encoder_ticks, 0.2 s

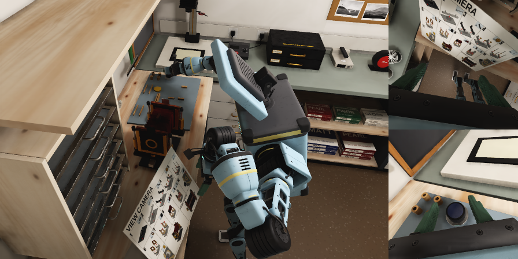R joints 103 72 -120 51 41 -39 92, 465 -872 86, 29 -80 -53, -94 -35 0, 62. L joints 143 69 -83 132 115 -104 67, 317 289 353, 26 0 -97, 0 -100 0, 110. Torso joints 480. Base. Camera 388 923 1175, -5 -73 -68, -100 4 3
3223,2864,683,2629,2518,1600,3096,62,3674,2828,1104,3553,3353,863,2814,110,480,0,0,2048

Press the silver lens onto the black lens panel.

3221,2863,683,2627,2520,1601,3095,62,3673,2827,1104,3552,3353,864,2814,110,480,0,0,2048
